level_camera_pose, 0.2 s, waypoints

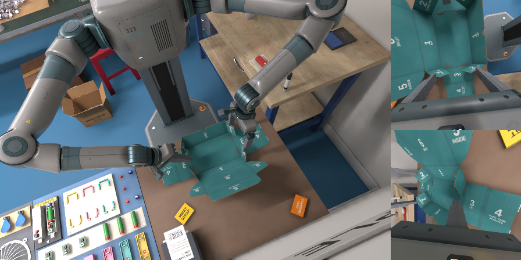R -147 946 361, 60 77 22, -72 64 -28, 0. L 70 912 442, -9 99 -5, -36 1 93, 124. Base. Camera 999, -11 88 46, 99 12 0
R463737340560577522428564472000 L518728360491599495464501593124 B500500500

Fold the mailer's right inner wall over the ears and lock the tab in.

R449728336552583520422555470000 L517729361490599496464500593124
